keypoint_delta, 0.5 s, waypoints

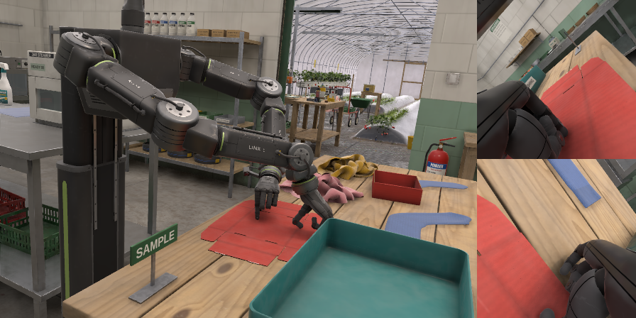R 211 391 903, -20 98 4, 96 21 -19, 29, tips 13 10 91, 13 67 91, 5 37 63, -8 34 56, -18 33 50. L 82 384 973, -8 91 -41, 18 42 89, 0, tips 18 -37 68, 14 -41 105, 5 -36 62, -8 -34 56, -19 -32 50. Base. Camera 394, 2 23 97, 100 -8 0

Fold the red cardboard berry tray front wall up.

R485501506496499501504501499t500500499i499501501m500500500r500500500l500500500 L499508498501500503501500503t501500500i501504499m500500500r500500501l500500500 B500500500
